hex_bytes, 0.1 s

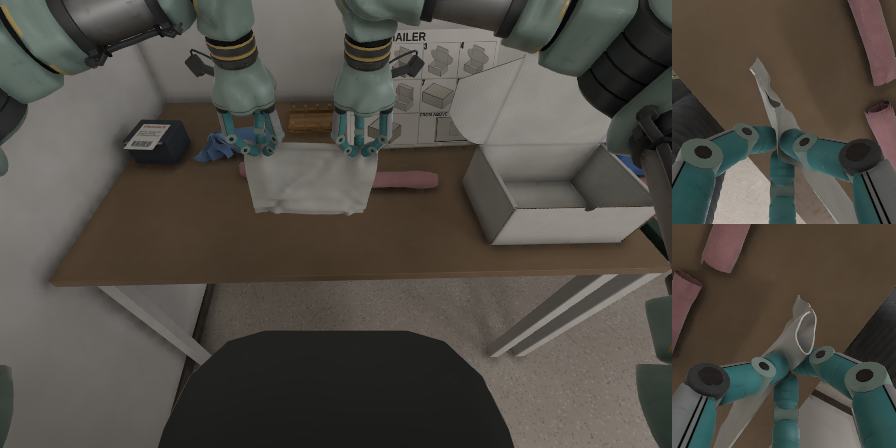R 41 307 433, 0 99 13, 0 13 -99, 5, tips 0 -5 145, 10 8 147, -10 8 147. L -131 306 433, 0 99 13, -1 -13 99, 5, tips 0 6 145, 9 -8 147, -11 -8 147. Base. Head 0 50. Camera 535, 0 77 64, 100 0 0

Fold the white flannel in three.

8867EE8127EE7FE803FE98008008008008008008008008007788138168287EC7FDFFF800800800800800800800800800800800800800800
